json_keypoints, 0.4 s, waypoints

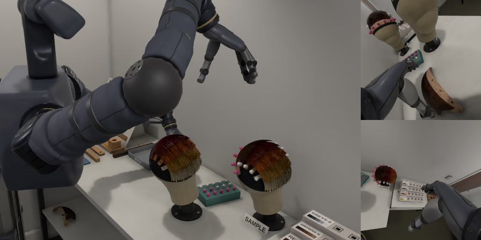R 487 -148 618, 0 0 -100, 100 0 0, 96, tips 15 -12 123, 21 106 124, 4 106 125, -13 107 122, -28 104 102. L 500 459 88, 4 -6 -100, -36 93 -7, 96, tips 15 22 118, 21 -115 118, 4 -116 119, -13 -117 116, -28 -114 95. Base. Camera 189 -1001 849, 20 91 -36, 98 -21 3
{"right": {"points": [487.1, -148.1, 738.4, 429.0, -148.0, 618.5, 545.0, -148.2, 618.3], "thumb": [14.9, -12.0, 123.1], "index": [21.1, 105.6, 124.2], "middle": [3.9, 106.3, 125.3], "ring": [-12.5, 106.7, 121.6], "little": [-28.1, 104.4, 102.2]}, "left": {"points": [495.3, 465.8, 207.7, 479.3, 512.9, 84.1, 520.9, 404.9, 92.0], "thumb": [15.4, 21.6, 117.7], "index": [20.9, -115.3, 118.2], "middle": [4.2, -116.1, 119.3], "ring": [-12.5, -116.8, 115.8], "little": [-28.1, -114.2, 94.9]}, "base": [0.0, 0.0, 0.000]}

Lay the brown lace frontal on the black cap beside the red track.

{"right": {"points": [487.2, -148.3, 738.3, 429.0, -148.2, 618.4, 545.0, -148.3, 618.3]}, "left": {"points": [505.6, 467.4, 196.9, 476.1, 513.9, 75.6, 527.8, 410.1, 78.6], "thumb": [14.4, 36.1, 106.5], "index": [20.9, -129.9, 107.4], "middle": [4.1, -130.0, 108.0], "ring": [-12.5, -130.6, 104.7], "little": [-30.0, -124.4, 84.3]}}
